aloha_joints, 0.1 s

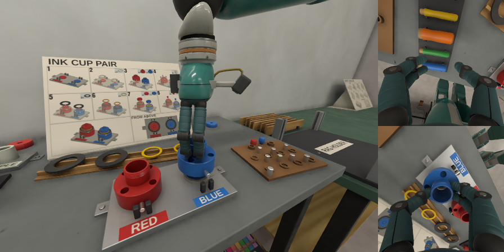R joints 101 61 -87 119 -86 77 114, 397 -141 87, 1 -1 -100, -81 59 -1, 32, tips 0 -25 145, 12 25 146, -12 24 146. L joints 84 77 -65 121 -85 89 -10, 396 248 115, -1 2 -100, 29 -96 -2, 53, tips 0 36 146, 12 -35 146, -12 -35 146. Torso joints 469. Base. Head -23 20. Camera 193 -37 209, 86 -37 -34, -40 -92 0
[1.465, 1.352, -1.142, 2.113, -1.485, 1.547, -0.176, 0.42, 0.000, 0.036, 0.146, 0.012, -0.035, 0.146, -0.012, -0.035, 0.146, 1.764, 1.072, -1.510, 2.078, -1.496, 1.343, 1.995, 0.25, 0.000, -0.025, 0.145, 0.012, 0.025, 0.146, -0.012, 0.024, 0.146, 0.469, 0.000, 0.000, 0.000, -0.408, 0.350]

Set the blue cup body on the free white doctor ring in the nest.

[1.464, 1.351, -1.143, 2.113, -1.485, 1.547, -0.176, 0.42, 0.000, 0.036, 0.146, 0.012, -0.036, 0.146, -0.012, -0.035, 0.146, 1.753, 1.071, -1.514, 2.079, -1.508, 1.337, 1.988, 0.14, 0.000, 0.007, 0.129, 0.012, -0.001, 0.137, -0.012, -0.001, 0.137, 0.469, 0.000, 0.000, 0.000, -0.406, 0.350]
